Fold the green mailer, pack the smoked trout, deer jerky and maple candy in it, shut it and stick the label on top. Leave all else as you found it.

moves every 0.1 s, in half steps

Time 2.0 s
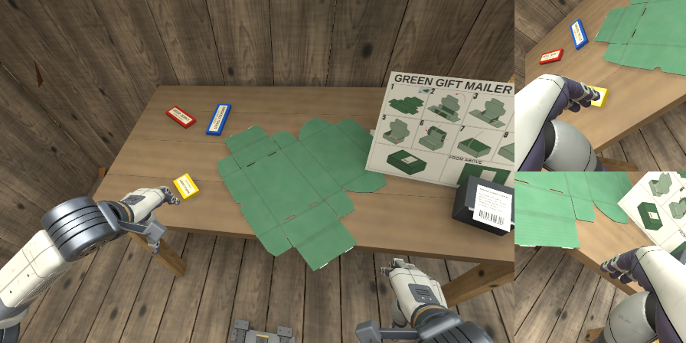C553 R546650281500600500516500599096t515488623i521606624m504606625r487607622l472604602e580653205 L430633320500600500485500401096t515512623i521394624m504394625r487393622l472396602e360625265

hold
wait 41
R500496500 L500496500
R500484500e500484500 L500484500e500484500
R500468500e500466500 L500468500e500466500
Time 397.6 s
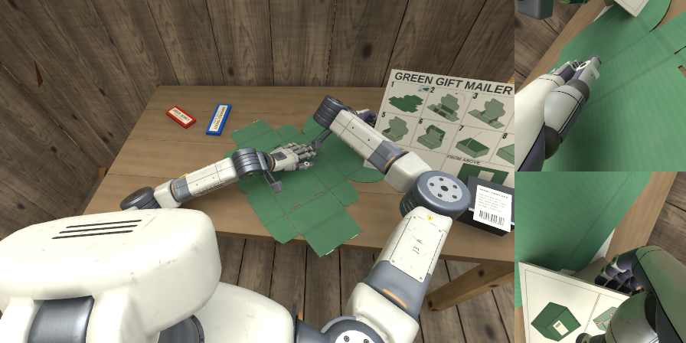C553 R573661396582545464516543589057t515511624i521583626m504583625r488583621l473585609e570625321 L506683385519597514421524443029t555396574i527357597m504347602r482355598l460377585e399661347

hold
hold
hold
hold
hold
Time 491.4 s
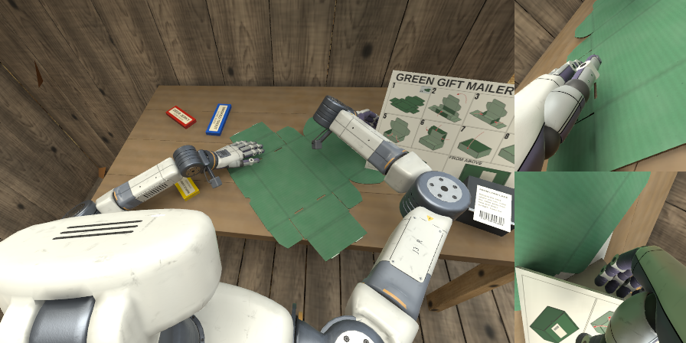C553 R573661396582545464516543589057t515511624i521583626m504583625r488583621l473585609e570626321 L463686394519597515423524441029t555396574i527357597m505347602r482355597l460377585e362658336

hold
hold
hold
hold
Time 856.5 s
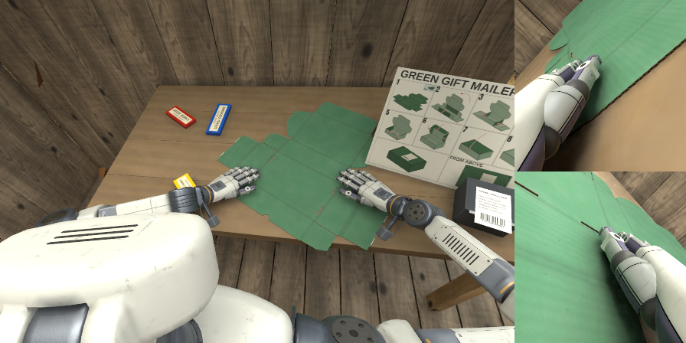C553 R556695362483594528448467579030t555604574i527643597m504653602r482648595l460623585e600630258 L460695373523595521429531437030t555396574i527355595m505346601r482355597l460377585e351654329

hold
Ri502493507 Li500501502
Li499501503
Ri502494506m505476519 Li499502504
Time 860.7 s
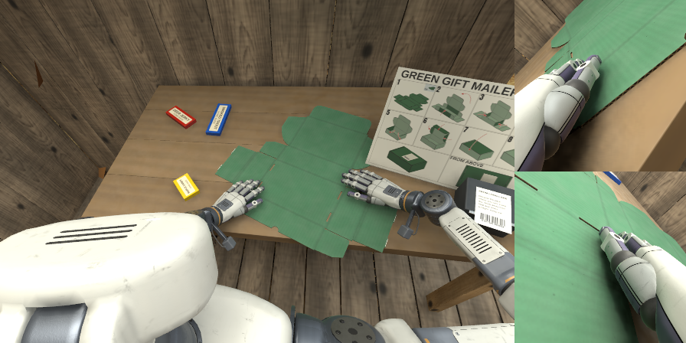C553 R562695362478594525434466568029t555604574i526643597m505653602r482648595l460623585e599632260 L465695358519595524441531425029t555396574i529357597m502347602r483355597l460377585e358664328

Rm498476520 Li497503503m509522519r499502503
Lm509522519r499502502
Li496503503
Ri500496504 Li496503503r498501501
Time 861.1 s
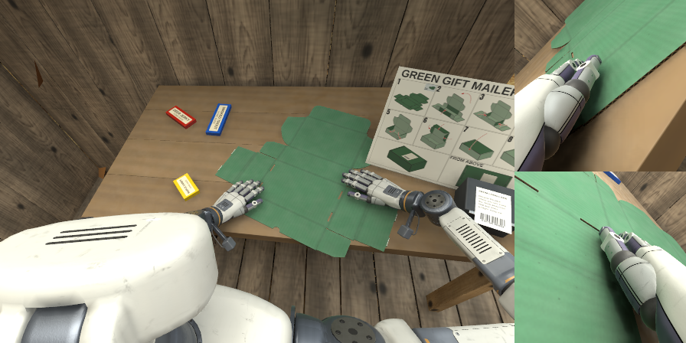C553 R562696362478594525435466568030t555604574i525643597m504654602r482648595l460623585e599632260 L465695357519595524441531425029t555396574i528357597m504347602r483356598l460377585e358664328

Li496503504m508522518
Ri501496505
Li497502503
Ri502496505 Li498502502
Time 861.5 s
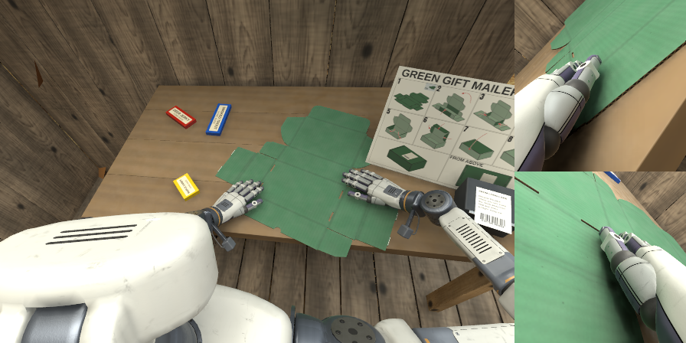C553 R562696362478594525435466568030t555604574i525644597m503654602r482648595l460623585e599632260 L465695357519595524441531426029t555396574i527357598m506347603r482356598l460377585e358664328

Rm500475521 Lm506521517r500501501
Li498501501m505521517
Ri503496504
Rm501475521 Lm504521517
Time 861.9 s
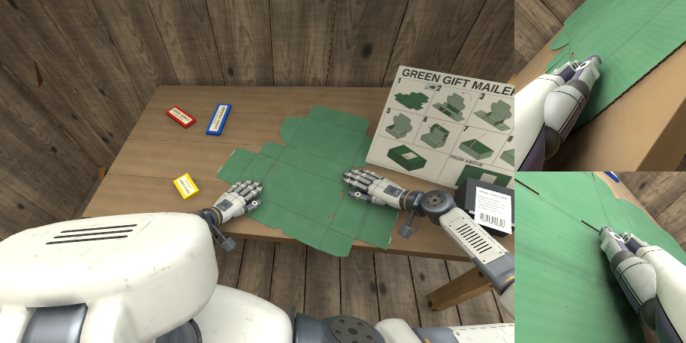C553 R562696362478594525435467569030t555604574i525644597m503654602r482648595l460623585e599632260 L465695357520595524441531426029t555396574i526357597m507347603r482356598l460377585e358664328

Ri504496504 Lm503520517
Rm501475520 Lr499500500
Li500501501m502520517r499500500
Ri504496505 L499526502m501520517r500500501
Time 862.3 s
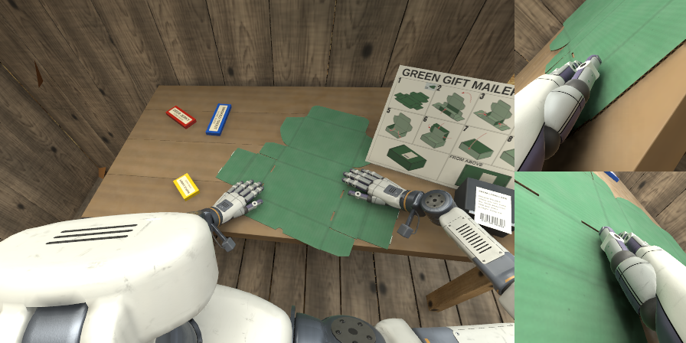C553 R562696362478594525436467569030t555604574i526643597m503654602r482648595l460623585e599632260 L465695357520595524441531426029t555396574i526357597m507347602r482355598l460377585e358664328

Lr500500501
Ri504496504m502475520 Li500501501m500520517r501500500
Ri504497503 Lm499520517r501503503
Lr501504504
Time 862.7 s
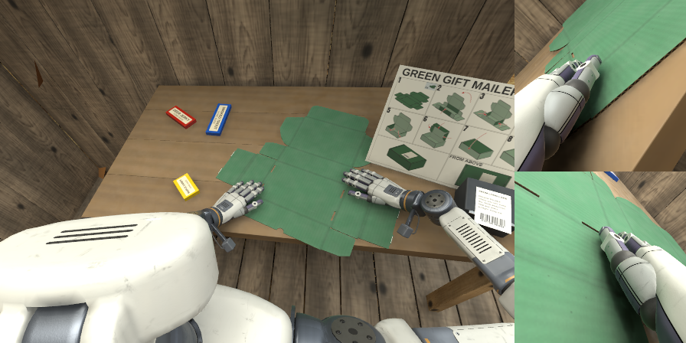C553 R562696362478594525436467569030t555604574i526644597m503654602r482648595l460623585e599632260 L466695357520595525440531426029t555396574i526357597m508347602r482356599l460377585e358664328

Ri504496504m503474520 Li500501501m498519516r500500499
Rm503474521 Lr500499498
Lm497518516r500499497
Lr500499497
Li500500501m496518516r500499497
Rm504474521 Lr500499497
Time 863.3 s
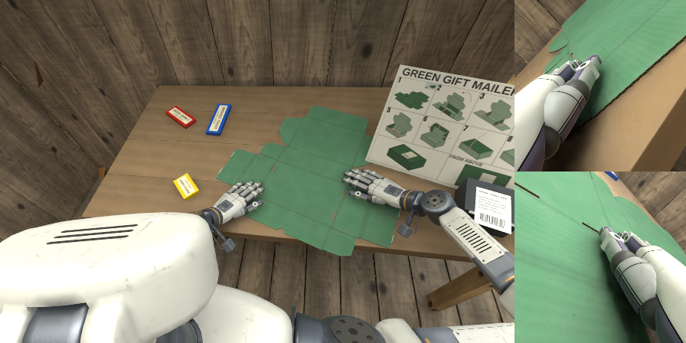C553 R562696362478594525436467569030t555604574i527644597m503654601r482648595l460623585e599632260 L466695357520595525440531426029t555396574i526356597m507347602r482356598l460377585e358664328

Lm495518516r500500497
Li501500500r500499496
Li501501501r500500497
Ri503496505 Lm495519516r500500499
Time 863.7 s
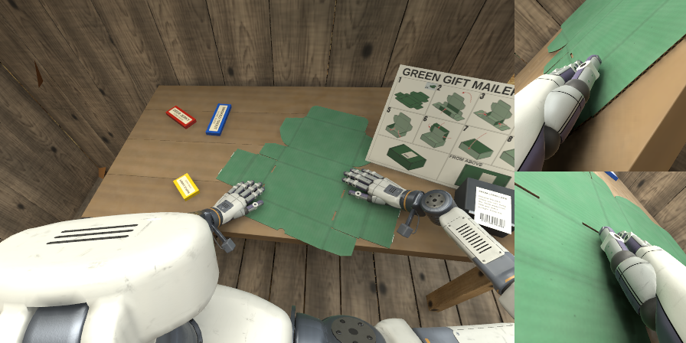C553 R563696362478594525436467570030t555604574i527644597m503654601r482648595l460623585e599632260 L466695356520595524440531427030t555396574i526356597m506346602r482355595l460377585e358664328

Li501500500r500501503
Rm505473522 Li501501501m494519516r500501503
Ri503497503 Li501500499r500502504
Ri503496504 Li501501500m494519517r500499500
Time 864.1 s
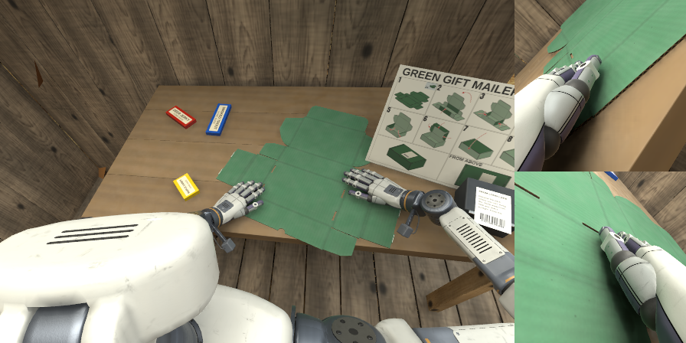C553 R563696362478594525436467570030t555604574i527644597m503654601r482648595l460623585e599632260 L466695356520595524439531427030t555396574i526356597m506347602r482355597l460377585e358664328

Li501500499m493519517r500500501
Rm505473522
Li501500498r500500499
Ri502496504m506472522 Li501500498r500503503
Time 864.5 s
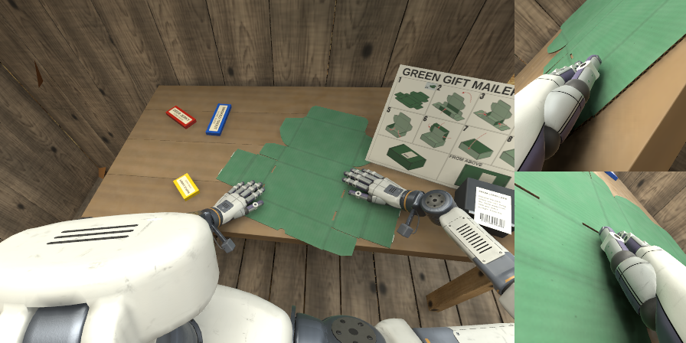C553 R563696362478594525437467570030t555604574i527644597m503654601r482648595l460623585e599632260 L466695356520595524439531427029t555396574i526357597m506347602r482355597l460377585e358664328

Li502499497m493519516r500501501
Ri502495504 Li502498496r501500500
R501530491 L497526505i502497495m492519516
R509530494489492491500 L504526486486492510500i502498495
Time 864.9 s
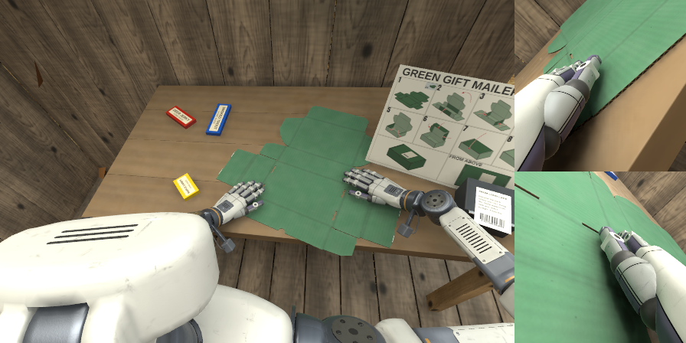C553 R563696363478594525437467570030t555604574i527643596m504654602r482648595l460623585e599632260 L466695356520595524439531427030t555396574i527356596m505347602r483355597l460377585e358664328

R517530496489486491500i502494505 L512526465486486510500i502497494r500501500
R522530495488480493500i501495505 L522524443486482508500i502496493r500501501
R525528490488478493500i499496505m504472521e497506524 L528524428486480508500i501497493m497520519e573554501
R528528489489478491500i498495506 L533522421489478507500i501497493m498521520e586558498
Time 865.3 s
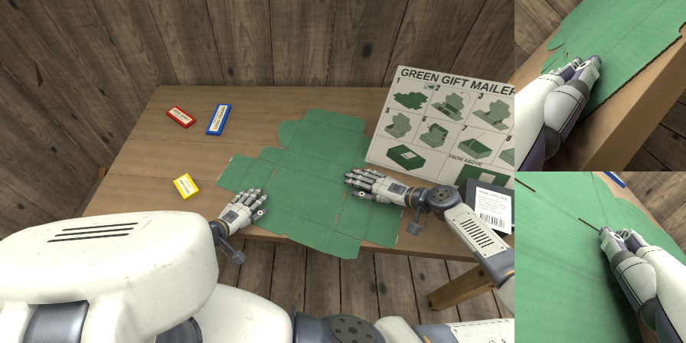C553 R565696363476594523430466563029t555604574i531643596m508654602r482648595l460623585e599634262 L470696347517595525447530421033t555396574i528352592m497344598r481353594l460377585e368673328

R530528490489478491500i498496505m501473521 L534520422489478507500i499501501m502523521e593558490
R525530490489482491500i497495506 L530520434489482507500i499504506m504521521r502503504e582550485
R521530492489486491500 L525520449489488507500i498505508m505524522r502504504
R515530495487492490500i496496505m499474521 L515520469489494507500m506524522r502504505
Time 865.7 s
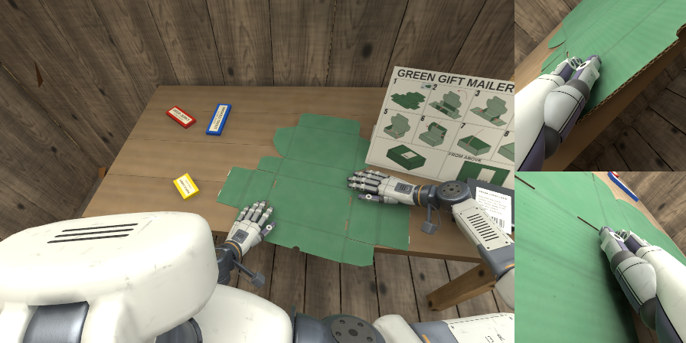C553 R569696362473594521422466553029t555604574i531643597m508653602r482648595l460623585e599635265 L476696334513595527458530414032t555396574i528354593m497344598r482353594l460377585e384682326

Ri495496505m499474521 Li499501502m506525522
Rm498474521 Li499503503m507525522
R507528497i494496505 Li499503504m507524521r501505505
Ri494496505m497473521 Li499503504m508525522r501505506
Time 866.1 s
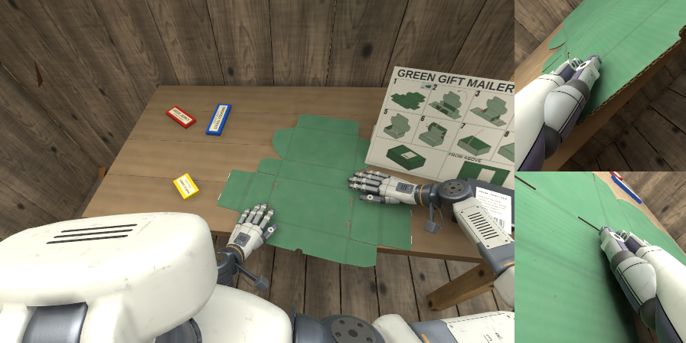C553 R569696361473594520421466551030t555604574i530644597m508654601r482648595l460623585e598635266 L477695333513595527459530414031t555396574i528355595m498345600r483354596l460377585e386683325

Ri494496505 Lm506525522
Ri494495505m497473522 Li498503504m506526522
Ri495494506 Lm507526521r500505505
Ri495495505m497473521 Li498504504
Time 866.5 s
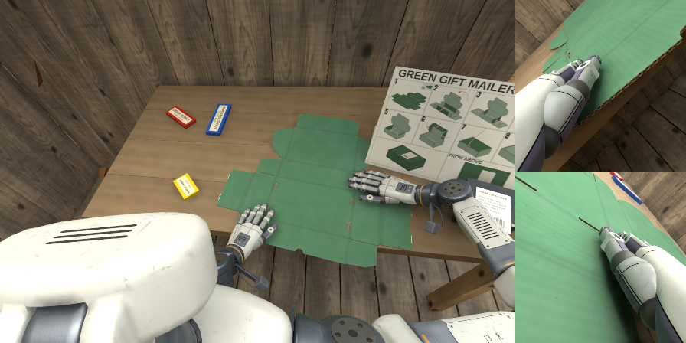C553 R569696361473594520421466551030t555604574i526643597m506653602r482648595l460623585e598635266 L477695333513595528459531414030t555396574i528356596m499346601r483355597l460377585e386683325

Ri496496504 Li497505505m508526521r499505505
Rm497473521 Li497504504m509526521
Li497503502m509526521
Lm510526521
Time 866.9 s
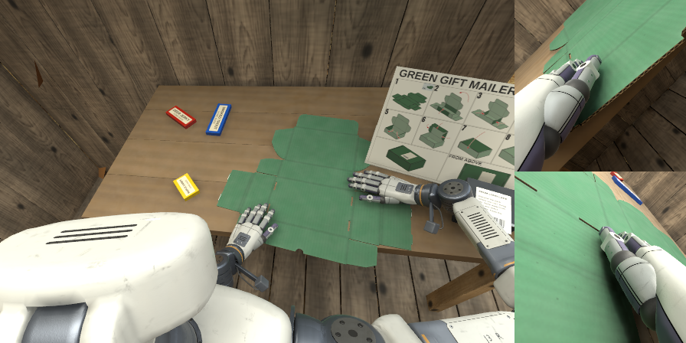C553 R569695361473594520421466551029t555604574i526643597m505653602r482648595l460623585e598635266 L477695333513595528459531414030t555396574i527357597m500346601r483355598l460377585e386683325

Li497502502
Rm497474521 Li498503503m511527521r498504505
Ri498496504 Lm511527521
Li498503504m512527521r497504504
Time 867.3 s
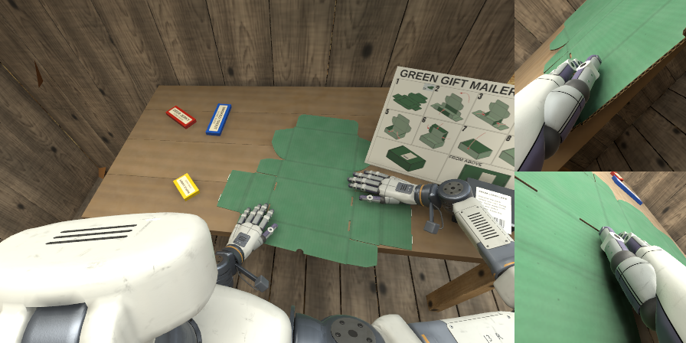C553 R569696361473594520421466551030t555604574i526643597m505653602r482648595l460623585e598635266 L476695333513595528459531414029t555396574i527357596m501346601r484355598l460377585e386683325

Rm497474521
Rm496473521 Li498503504m512527521r496504504
Li498502503
Ri499496504 L500526496486502508500m512527521r496504504
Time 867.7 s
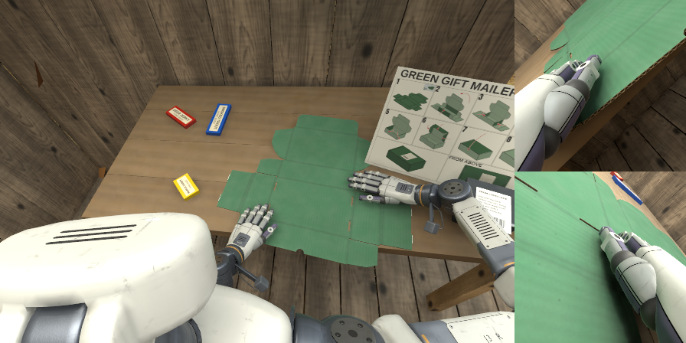C553 R569696361473594520421466551030t555604574i526643597m505653602r482648595l460623585e598635266 L476695333513595528460531414030t555396574i527357597m503346602r484355598l460377585e386683325

Lr496504504
Ri499496505 Li498502502
Lr496504504
Ri500496505 Lr496504504
hold
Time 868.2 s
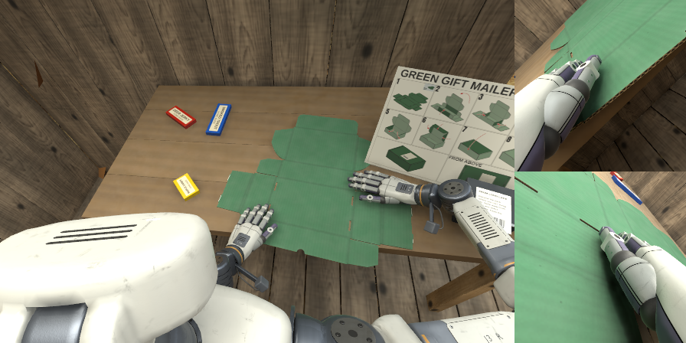C553 R569695361473594520421466551030t555604574i526643597m505653602r482648595l460623585e598635266 L476695333513595528460531414030t555396574i527356597m505346601r483355598l460377585e386683325

Ri500496504 Lr496503504
Ri500497504
Rm496474520 Lr496503503
Ri500497503 Lr497503503
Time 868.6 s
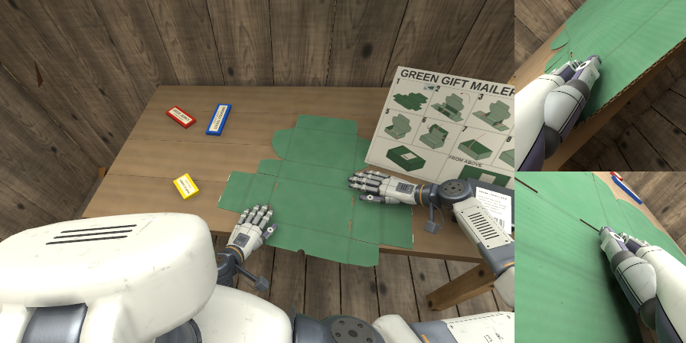C553 R569696361473594520421466551030t555604574i526644597m504653602r482648595l460623585e598635266 L476695333513595528460531414030t555396574i527356597m505346601r481355598l460377585e386683325

hold
Ri501497503 L502524497r498502502
Li498503502
hold
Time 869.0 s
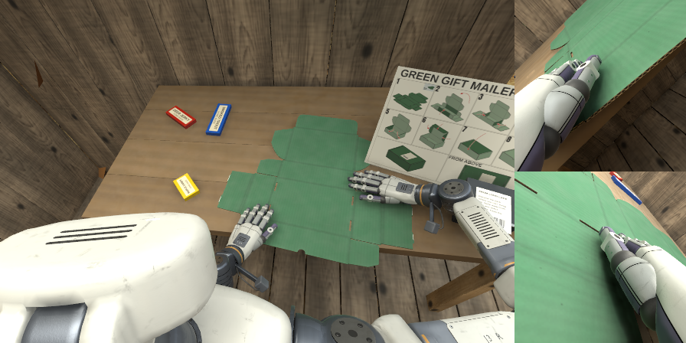C553 R569695361473594520421466551029t555604574i526643598m504653603r482648595l460623585e598635266 L476695333513595528460531414030t555396574i526357596m506346601r481355597l460377585e386683325

Lr498503502
Ri502498501m496475520 Li499503504m508526521r499503502
Ri502498501 Li499503503r499503503
Ri502498500m496476519 Li499503504m507526521
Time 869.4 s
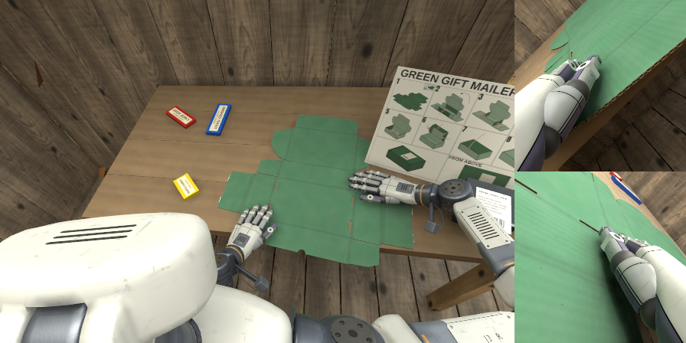C553 R569695361473594520421466551029t555604574i526643598m504653602r482648595l460623585e598635266 L476695333513595528460531414029t555396574i526357597m506346602r481355597l460377585e386683325

Ri502499499
Ri502499498 Lr500503504
Li499502503m506526521
Ri502502497 Lr500503503
Ri501499502 Li500502502
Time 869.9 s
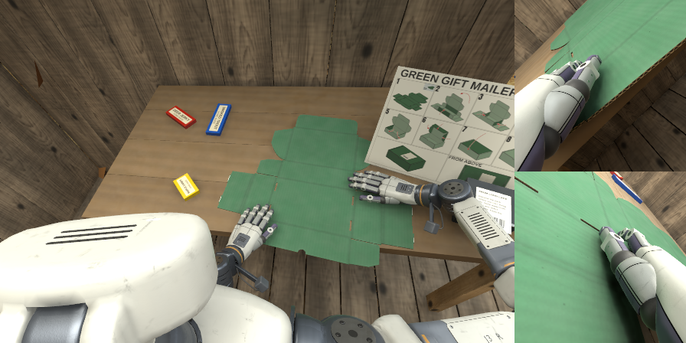C553 R569696361473594520421467551030t555604574i528644594m504654601r482648595l460623585e598635266 L476695333513595528460531414029t555396574i526357597m506347602r481355598l460377585e386684325

Ri500500501 Li500501502r500503503
Ri498500502m497474521 Lm505526521r501503503
Ri498501500
Rm497474522 Li499503503
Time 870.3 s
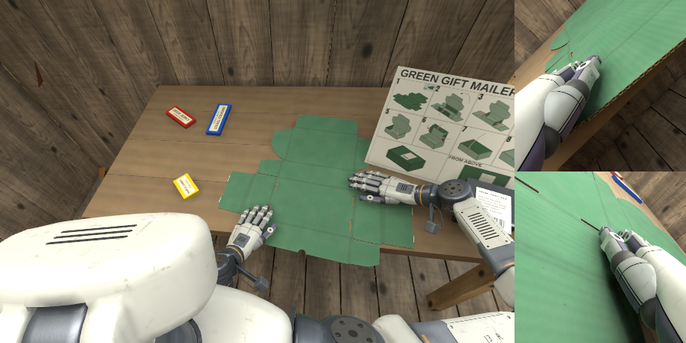C553 R569696361473594520421467551031t555604574i527645595m504654601r482648595l460623585e598635266 L476695333513595528460531414030t555396574i527356597m506346602r482356598l460377585e386683325

Ri499498503 Li499504504
Ri499498503m497473522 Li500503503m504526521
Ri499497503 Li500501501m504526520r501503504
hold
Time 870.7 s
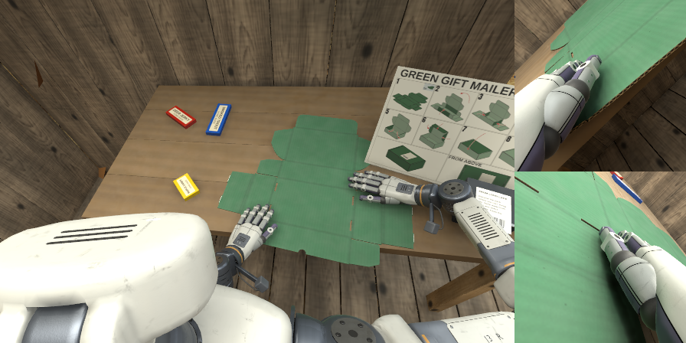C553 R569696361473594520421467551031t555604574i527645595m504654601r482648595l460623585e598635266 L476695333513595528460531414029t555396574i527357597m506347602r482356598l460377585e386683325

Ri500497503 Lm503526520r501502503
Rm497472522
R499506497i500497504 L501506498
R492478495 L501478498
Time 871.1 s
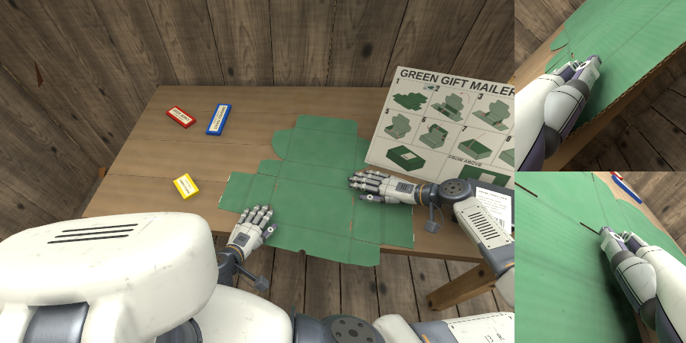C553 R569694361473595519421467552027t555604574i527642598m503650606r482648595l460623585e599635265 L476693333513596527459530414028t555396574i527357598m506350605r483357600l460377585e386683325

R484454492i500499502 L502452497i500501500m502524519r501503503
R479442492493504493500i500501499m500476516 L500440496i500499499m501520515r500499498e541484528
R468444501495514497500i500502498m501484509 L499452497m500509506r499497497
R455454515496526502500m502505497 L500476500i500499499m498487491
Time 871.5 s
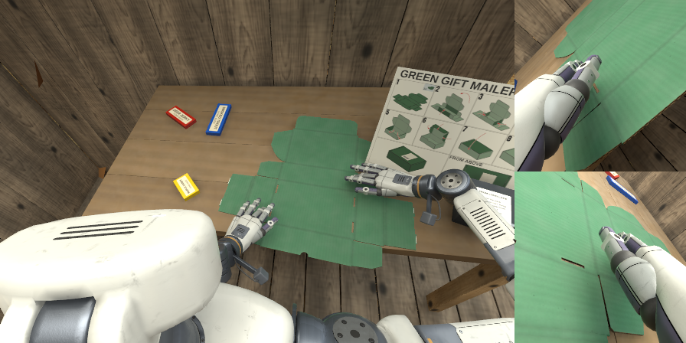C553 R563683361477596517424471558015t555604574i527643597m502624624r482648595l460623585e600630262 L477683332511597523458525413018t555396574i527357597m508370621r482355598l460377585e393681330

R447472524496536507500m502521486 Lm497481485
R450486528496538507500m502522485 Lm497481484r500499498
R449492529496538507500m501514489 Lm498490491
R451494529497538508500m501509491 Lm499495494
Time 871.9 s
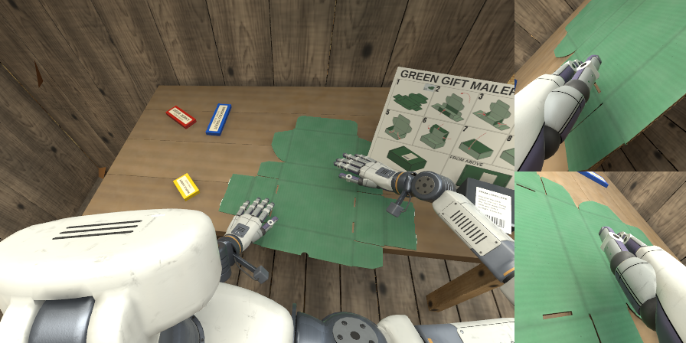C553 R553680367477595521443470577027t555604574i527644597m504649607r482648595l460623585e600628262 L477683332510597522458524413029t555396574i527357597m505348604r482356599l460377585e394681330

R456496529499538509500 Lr500499498
R460498529499538509500 Lr500498497
R465500533497538508500m500501498
R471502536499538506500 Lr500497497
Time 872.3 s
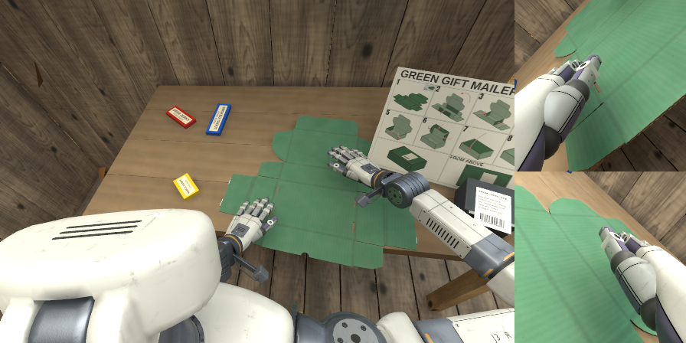C553 R545679373478594525468469589029t555604574i527644597m505653602r482648595l460623585e599629266 L477683332510597522458524413029t555396574i527357597m505347602r483357600l460377585e394681330

R478504538499538506500
R483506542499540509500 Lr500497497
R490508543499540509500e486530541 Lr500498497
R489508545499540506500
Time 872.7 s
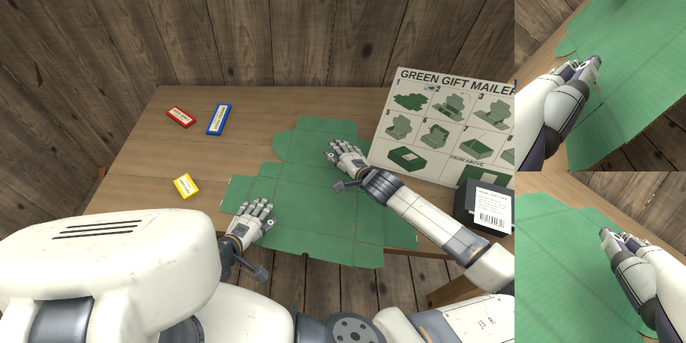C553 R541680382481593530496469595030t555604574i527644597m504653602r482648595l460623585e597635274 L477683332510597522458524413029t555396574i527357597m505347602r483355598l460377585e394681330

R489506545499540506500
R487508544499540506500 Lr500499498
R490508543497540508500 Lr500499498
R488506542497538508500 L500500500
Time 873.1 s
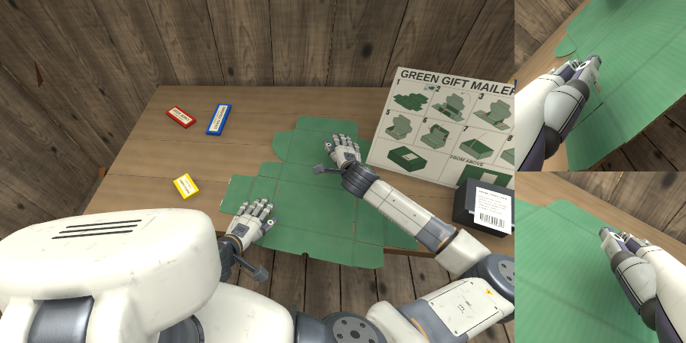C553 R539681390484593533521471593030t555604574i527644597m504653602r482648594l460623585e592643284 L477683332510597522458524413029t555396574i527357597m505347602r483357600l460377585e394681330

R488508542499538506500
R487508544499538506500
R489506533500528504500
R495504516499514502500
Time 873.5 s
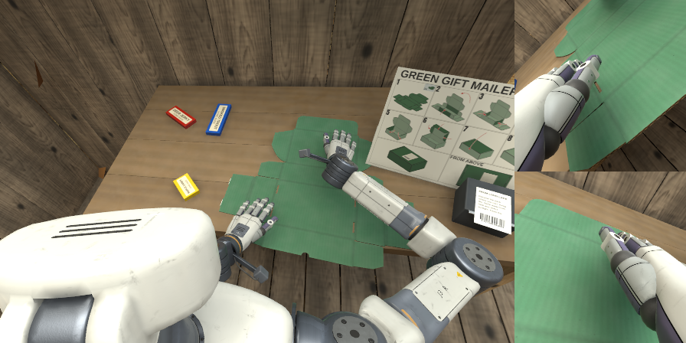C553 R537683399489593535546473585030t555604574i527644597m504653602r482648595l460623585e584649295 L476683332510597522458524413029t555396574i527357597m505347602r483358601l460377585e394681330

R501500503500504500500
R501500498
hold
hold
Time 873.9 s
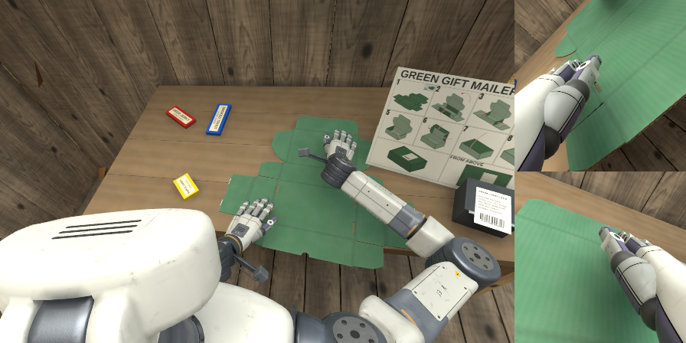C553 R537683399489593535546473585030t555604574i527644597m504653602r482648595l460623585e584650296 L477683332510597522458524413029t555396574i527357597m505347602r483358601l460377585e394681330

Le498476525
Re503492502 Le496454547
R500500500 Le498440556
Le500438552
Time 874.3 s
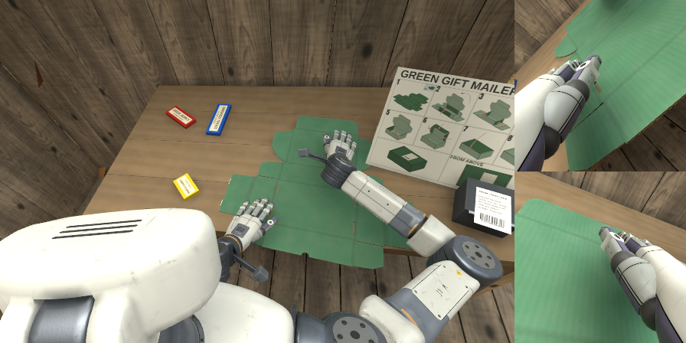C553 R537683399489593535546473585030t555604574i527644597m504653602r482648595l460623585e584649296 L477683332510597522458524413029t555396574i527357597m505347602r483358601l460377585e393673337

Le504436550
Le506436546
Le507444538
hold
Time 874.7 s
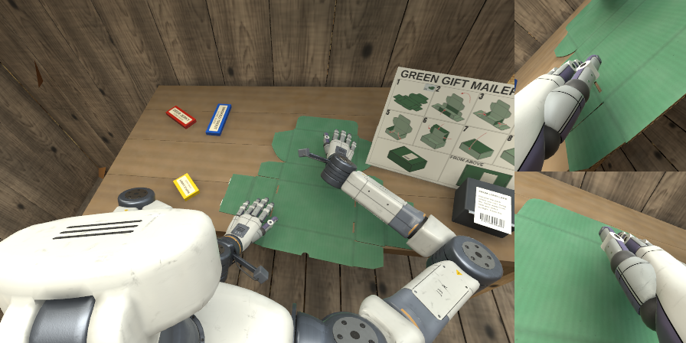C553 R537683399489593535546473585030t555604574i527644597m504653602r482648595l460623585e584649296 L477683332510597522458524413029t555396574i527357597m505347602r483358601l460377585e395660347

hold
L500500500
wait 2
L514502537500504500500e481480507
L530502576500510500500e466466512
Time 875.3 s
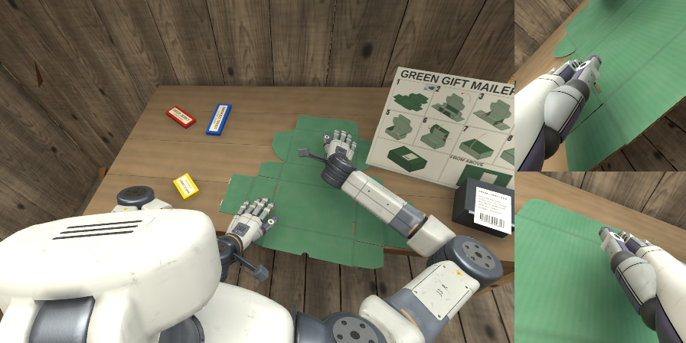C553 R537683399489593535546473585030t555604574i527644597m504653602r482648595l460623585e584649296 L477683332510597522458524413029t555396574i527357597m505347602r483358601l460377585e394658348

L537500596500512500500e464462513
L537500596501512498500e470468510
L538500594501512498500e480472509
L538500594501512498500e489476507
